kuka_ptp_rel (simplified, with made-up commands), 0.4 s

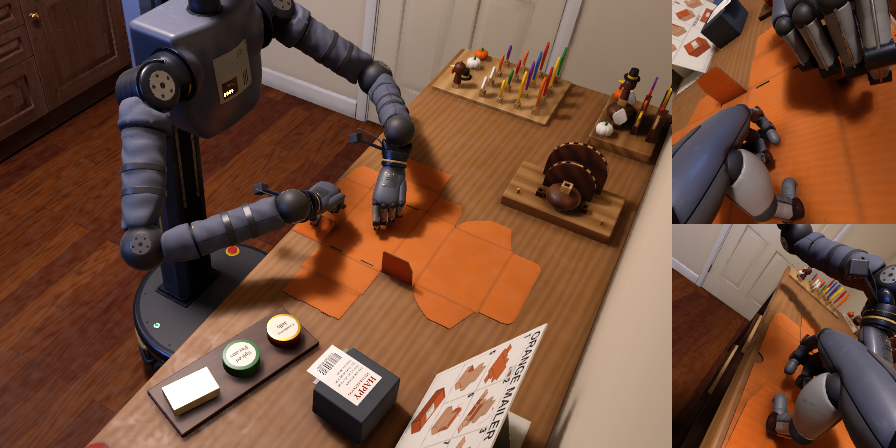R joints 33 43 -47 113 93 -58 -47, 410 -50 17, 0 34 -94, 0 94 34, 13, tips 17 27 108, 17 67 108, 6 44 74, -10 40 66, -22 39 60. L joints 53 28 -61 95 68 -64 -17, 525 16 -1, 2 -1 -100, -33 94 -2, 27, tips 16 -18 107, 16 -76 108, 6 -44 75, -10 -40 66, -21 -39 60. Torso joints 678. Base. Camera 999 -1115 1118, -34 65 -68, 86 51 6

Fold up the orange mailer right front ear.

R: PTP_REL {A1 5.07, A2 -0.12, A3 0.52, A4 0.82, A5 0.28, A6 -4.01, A7 5.11}
R: GRIP(14.0)
R: SET_thumb({thumb_x -0.1, thumb_y 0.1, thumb_z -1.5})
L: GRIP(32.6)
L: SET_thumb({thumb_x 0.1, thumb_y 0.1, thumb_z -1.0})
L: SET_index({index_x 1.0, index_y 1.0, index_z 0.0})
